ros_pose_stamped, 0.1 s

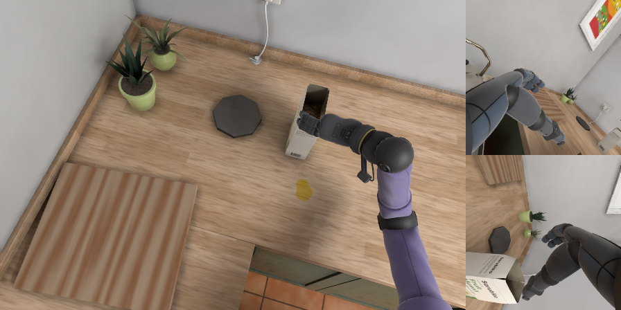R 358 -676 300, 20 -71 -68, 98 10 18, 83, tips 17 -11 104, 26 92 107, 7 92 107. L 485 95 262, -6 -98 -18, -99 8 -12, 83, tips 17 11 104, 26 -92 107, 7 -92 107. Camera 481 -194 1015, 8 -42 -90, -96 -27 5
right_pose: {position: {x: 0.3577, y: -0.6759, z: 0.2998}, orientation: {x: 0.641, y: 0.654, z: -0.200, w: 0.348}}
right_gripper: {position: 0.0826}
right_thumb: {thumb_x: 0.0167, thumb_y: -0.0108, thumb_z: 0.1042}
right_index: {index_x: 0.0263, index_y: 0.0918, index_z: 0.1066}
right_middle: {middle_x: 0.0072, middle_y: 0.0918, middle_z: 0.1066}
left_pose: {position: {x: 0.4854, y: 0.0953, z: 0.2625}, orientation: {x: 0.491, y: -0.590, z: 0.467, w: 0.439}}
left_gripper: {position: 0.0826}
left_thumb: {thumb_x: 0.0168, thumb_y: 0.0108, thumb_z: 0.1042}
left_index: {index_x: 0.0263, index_y: -0.0917, index_z: 0.1066}
left_middle: {middle_x: 0.0072, middle_y: -0.0917, middle_z: 0.1066}

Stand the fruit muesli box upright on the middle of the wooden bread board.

right_pose: {position: {x: 0.3619, y: -0.6998, z: 0.2777}, orientation: {x: 0.616, y: 0.655, z: -0.252, w: 0.358}}
left_pose: {position: {x: 0.4854, y: 0.0953, z: 0.2625}, orientation: {x: 0.491, y: -0.589, z: 0.467, w: 0.439}}
